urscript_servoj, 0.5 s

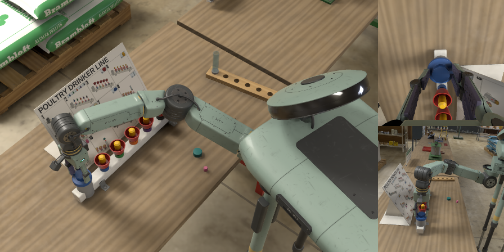R joints -21 106 -88 63 -76 99 -17, 598 506 133, 0 0 -100, 98 22 0, 49. Torso joints 592. Base. Camera -322 718 1528, 50 -35 -79, -58 -82 0
servoj([-0.3642, 1.8544, -1.5304, 1.1032, -1.3332, 1.7346, -0.2971])
rq_move(151)
set_torso([0.592])
set_base([0.000, 0.000, 0.0000])

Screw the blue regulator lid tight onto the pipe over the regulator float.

servoj([-0.3647, 1.8220, -1.4784, 1.1068, -1.3848, 1.7634, -1.3593])
